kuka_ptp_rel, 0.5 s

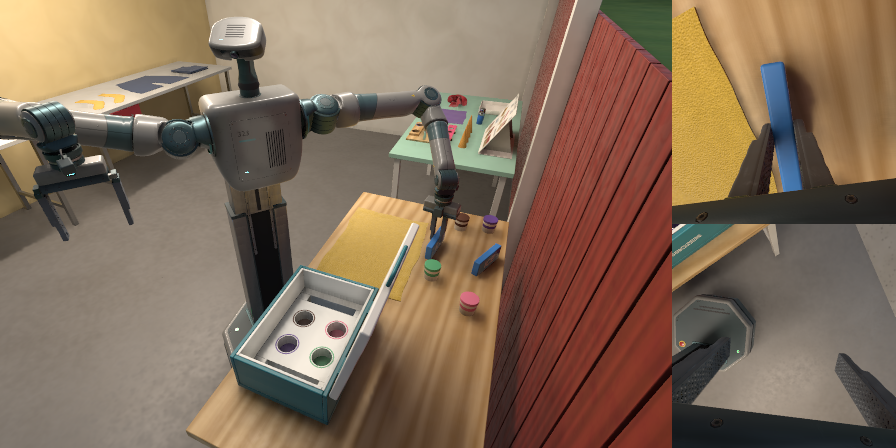R joints 28 108 -7 129 -64 96 -145, 330 -480 456, 0 0 -100, 0 -100 0, 128. L joints 62 91 -99 110 -104 56 -37, 361 590 65, 1 0 -100, 87 50 1, 25. Torso joints 820. Base. Camera 1242 -291 974, -73 36 -58, 45 89 -1

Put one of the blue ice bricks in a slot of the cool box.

R: PTP_REL {A1 -0.35, A2 -0.14, A3 0.25, A4 -0.03, A5 -0.12, A6 0.01, A7 0.10}
L: PTP_REL {A1 11.00, A2 2.74, A3 2.89, A4 10.60, A5 2.91, A6 14.26, A7 1.60}
L: GRIP(0.0)
